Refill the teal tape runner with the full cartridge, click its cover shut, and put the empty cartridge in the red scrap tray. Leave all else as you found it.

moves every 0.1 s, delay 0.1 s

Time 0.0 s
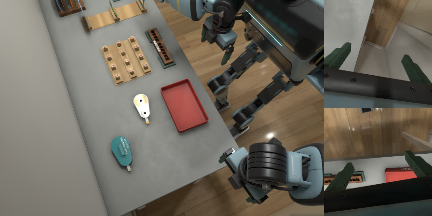C566 R549685387500600500553500415110e490647433 L553674273500600501553501415110e629631266

hold
R500498500 L500498500
R500493500e501493501 L500492500e498505499
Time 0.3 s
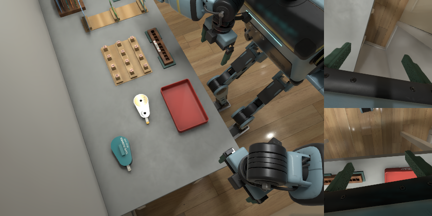C566 R549684387500600500553500415110e490647433 L553674273500600501553501415110e629631266

R500486500e502486502 L500485500e497505498
R500481500e502479504 L500480500e497497499
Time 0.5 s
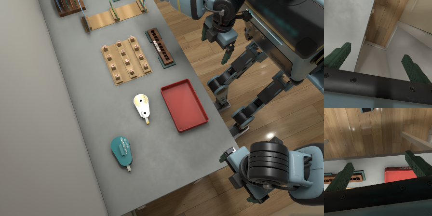C566 R549681387500600500553500415110e490644433 L553670273500600501553501415110e628632265

R500476500500500501500e503475503 L500476500499500501500e497492501
R500471500e503472503 L500471500e496490502
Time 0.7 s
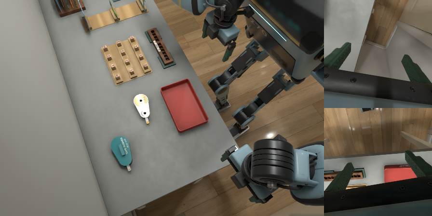C566 R549676387500600500553500415110e491638434 L553665273499600500553501415110e627630266

R500472500e504472504 L501471500e496487502
R500475500499500500500e504474506 L500474500e497484503
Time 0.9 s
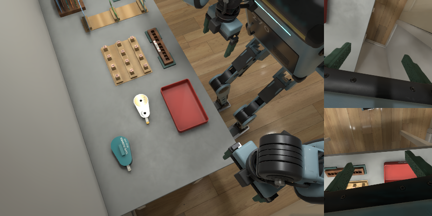C566 R549670387499600500553500415110e492632435 L553658273499600500553501415110e626627266

R500477500e504475506 L500476501e498482503
R500479500e504477505 L500479501e499484503
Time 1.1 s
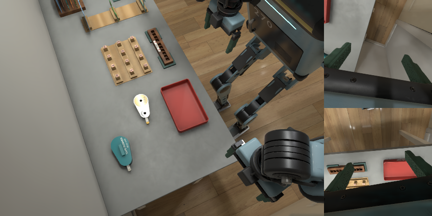C566 R549664387499600499553499415110e492626436 L553653274499600500553501415110e626623267

R500482500e504480505 L501482500e499487503
R500482500e505480505 L500481500e500486504
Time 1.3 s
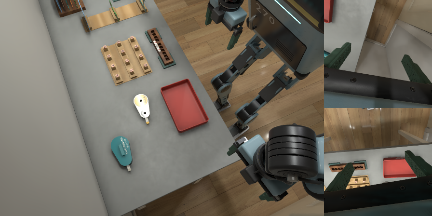C566 R549660387499600499553500415110e493622437 L553649274499600500553500415110e626621267

R500482500500500501500e506479506 L500482500500500501500e500484504
R500480500e507477508 L500480500e501483506
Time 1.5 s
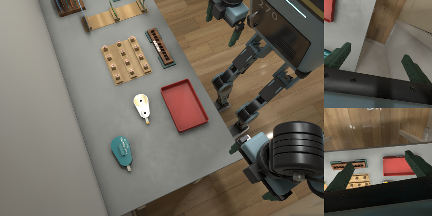C566 R549656387499600499553500415110e494617438 L553645274498600500553501415110e626617268

R500478500e508474510 L500478500e500481507
R500479500e509475511 L500479500e499481508
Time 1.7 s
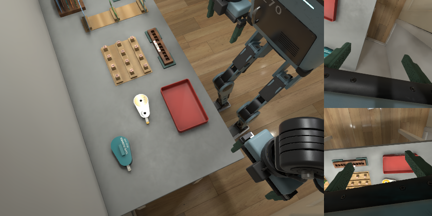C566 R549651387498600499553500415110e496612440 L553640273498600500553501415110e626613270

R500480501e510478511 L500481500500500499500e498484510
R500483500500500499500e511480512 L500486500e498486511
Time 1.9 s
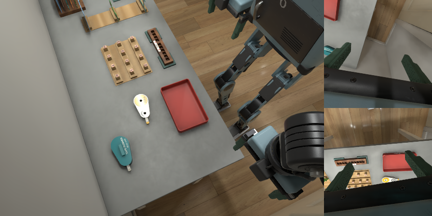C566 R549647387498600499553500415110e498607443 L553635273498600500553501415110e625609272

R500490500e511485513 L499493500500500499500e499490512
R500498500501500498500e507496508 L499502500501500498500e497500509
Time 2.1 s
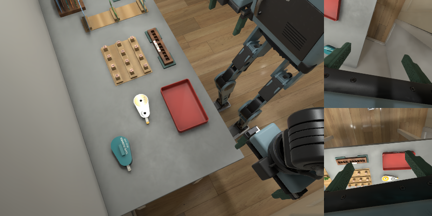C566 R549644387499600499553500415110e501603445 L553633274499600500553501415110e625607275

R500502500e502503502 L499505500e496506504
hold
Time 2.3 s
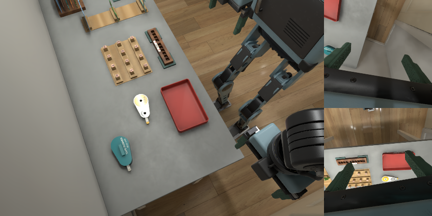C566 R549646387501600501553500415110e502604446 L553636274501600501553501415110e624608276

R499497499 L500496499
hold
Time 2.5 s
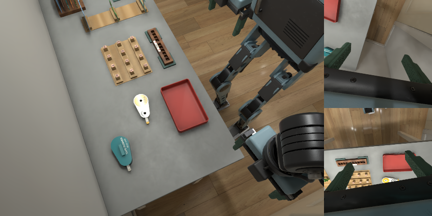C566 R549645387501600500553500415110e501604446 L552635273500600501553501415110e624609276

hold
B504499500
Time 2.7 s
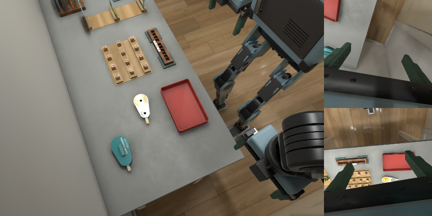C566 R549645387501600500553500415110e501604446 L553635273500600501553501415110e624608276

B514497500
B528495500
